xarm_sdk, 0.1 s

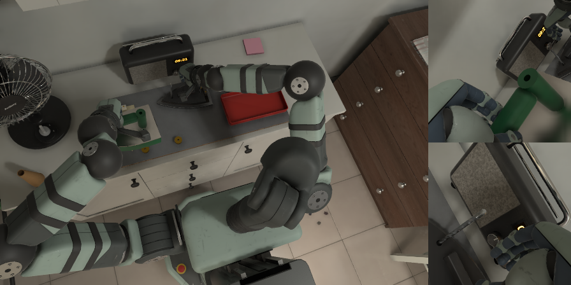R 546 -11 114, 0 -1 -100, 96 27 0, 30, tips 12 19 104, 18 61 105, 3 62 105, -10 63 102. L 375 220 304, 0 0 -100, -99 12 0, 18, tips 14 -25 104, 15 -56 105, 4 -54 105, -11 -52 101. Base. Camera 42 139 1016, 28 -18 -94, -30 -95 10
right.set_servo_cartesian([546.5, -10.9, 114.1, 180.0, 0.8, 105.6])
right.set_gripper_position(314)
right.move_thumb(12.3, 19.1, 104.2)
right.move_index(17.6, 60.9, 105.3)
right.move_middle(3.3, 62.0, 105.0)
right.move_ring(-10.3, 62.7, 102.1)
left.set_servo_cartesian([374.6, 219.8, 303.5, 180.0, -0.2, -96.7])
left.set_gripper_position(185)
left.move_thumb(14.1, -25.1, 104.1)
left.move_index(14.7, -56.1, 105.4)
left.move_middle(3.7, -54.4, 104.8)
left.move_ring(-10.6, -52.0, 101.5)
base.move(0.0, 0.0, 0.0)

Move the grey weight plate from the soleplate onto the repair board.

right.set_servo_cartesian([547.0, -10.8, 90.3, 180.0, 0.8, 105.6])
right.set_gripper_position(349)
right.move_thumb(12.1, 16.3, 104.5)
right.move_index(17.5, 61.9, 105.5)
right.move_middle(3.3, 62.3, 105.1)
right.move_ring(-10.3, 63.0, 102.0)
left.set_servo_cartesian([374.5, 219.9, 304.7, 180.0, -0.2, -96.7])
left.set_gripper_position(26)
left.move_thumb(15.1, -57.1, 88.2)
left.move_index(16.4, -34.6, 97.2)
left.move_middle(3.7, -45.8, 101.5)
left.move_ring(-10.4, -49.6, 100.8)
